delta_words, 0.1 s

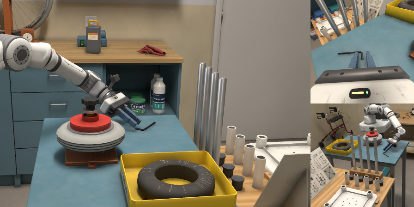R -51 506 1375, 77 52 -36, -43 1 -90, 22. Base. Camera 534, 1 30 95, 100 -4 0

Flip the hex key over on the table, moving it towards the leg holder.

R right 1 down 1
